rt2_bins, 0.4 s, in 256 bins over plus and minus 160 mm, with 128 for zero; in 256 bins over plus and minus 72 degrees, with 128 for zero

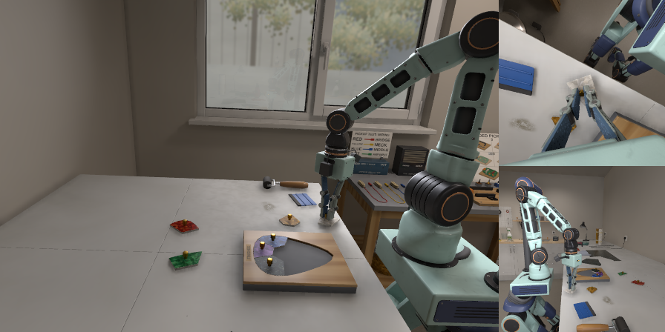R 232 -177 36, 1 0 -100, -67 74 0, 11. Base. Camera 502 670 450, -3 -95 -31, -100 1 4

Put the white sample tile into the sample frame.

0 141 148 168 128 128 104 255 128 128 128
